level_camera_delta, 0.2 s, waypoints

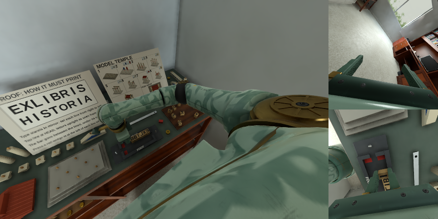R -191 526 233, 1 100 -1, -53 1 85, 25. L -239 756 -381, 29 25 -92, -66 -65 -38, 110. Base. Head -38 51. Camera 1382, 0 78 63, 100 0 0

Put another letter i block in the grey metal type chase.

R501516499500501500491 L500500500 B500500500
